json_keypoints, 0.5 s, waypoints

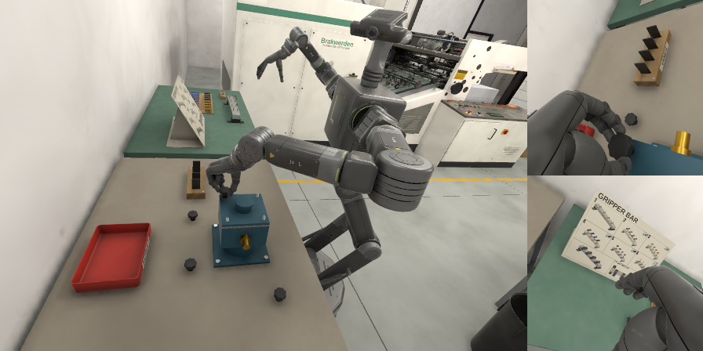R 332 -385 365, 0 0 -100, 100 0 0, 96, tips 15 -12 123, 21 106 124, 4 106 125, -13 107 122, -28 104 102. L 443 340 185, -1 0 -100, -84 55 1, 24, tips 15 -27 124, 24 -66 125, 7 -65 125, -10 -42 57, -22 -41 52. Base. Camera 373 945 641, -5 -84 -54, -99 -2 13
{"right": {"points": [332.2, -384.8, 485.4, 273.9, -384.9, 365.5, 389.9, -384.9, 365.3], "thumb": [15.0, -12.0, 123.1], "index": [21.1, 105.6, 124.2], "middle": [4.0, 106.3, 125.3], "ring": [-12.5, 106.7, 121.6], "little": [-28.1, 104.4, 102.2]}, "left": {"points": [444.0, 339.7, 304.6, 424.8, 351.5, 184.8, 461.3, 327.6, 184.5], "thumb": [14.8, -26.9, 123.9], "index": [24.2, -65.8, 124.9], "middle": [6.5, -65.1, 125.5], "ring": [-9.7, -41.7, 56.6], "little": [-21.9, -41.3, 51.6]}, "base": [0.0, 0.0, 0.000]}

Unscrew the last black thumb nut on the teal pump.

{"right": {"points": [332.0, -384.7, 485.4, 273.8, -384.8, 365.5, 389.8, -384.9, 365.4]}, "left": {"points": [442.3, 339.3, 304.0, 428.0, 335.4, 184.0, 455.9, 342.3, 183.9], "thumb": [16.9, -45.1, 118.6], "index": [22.5, -57.2, 122.3], "middle": [5.5, -52.9, 121.0], "ring": [-10.7, -42.6, 55.7], "little": [-21.7, -41.8, 51.0]}, "base": [-0.1, -0.1, 0.000]}
